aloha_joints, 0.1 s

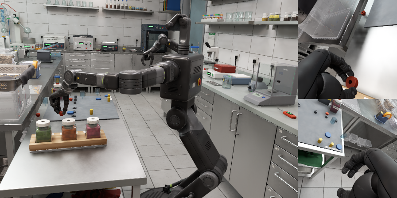R joints 81 80 -51 119 -92 83 -155, 397 -337 304, 0 0 -100, 97 25 0, 30, tips 15 25 125, 24 69 126, 6 69 125, -10 40 66, -21 39 60. L joints 87 92 -89 96 87 -50 3, 427 539 150, 1 2 -100, -100 3 -1, 17, tips 15 -29 124, 24 -62 126, 7 -60 125, -10 -41 59, -21 -41 54. Torso joints 339. Base. Camera -530 1485 585, 43 -86 -26, -89 -45 5
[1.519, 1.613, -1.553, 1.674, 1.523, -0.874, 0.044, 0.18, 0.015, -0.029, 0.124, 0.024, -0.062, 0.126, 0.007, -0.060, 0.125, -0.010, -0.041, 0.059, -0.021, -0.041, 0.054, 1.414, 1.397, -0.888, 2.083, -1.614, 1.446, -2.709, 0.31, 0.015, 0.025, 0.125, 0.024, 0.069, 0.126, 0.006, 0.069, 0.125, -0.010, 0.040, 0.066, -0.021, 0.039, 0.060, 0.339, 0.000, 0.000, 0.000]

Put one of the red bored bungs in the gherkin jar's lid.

[1.536, 1.603, -1.503, 1.474, 1.687, -0.947, -0.238, 0.02, 0.016, -0.037, 0.122, 0.023, -0.058, 0.124, 0.007, -0.057, 0.123, -0.010, -0.042, 0.057, -0.021, -0.041, 0.052, 1.414, 1.397, -0.888, 2.083, -1.614, 1.446, -2.709, 0.31, 0.015, 0.024, 0.125, 0.024, 0.069, 0.126, 0.006, 0.070, 0.125, -0.010, 0.041, 0.065, -0.021, 0.039, 0.060, 0.339, 0.000, 0.000, 0.000]
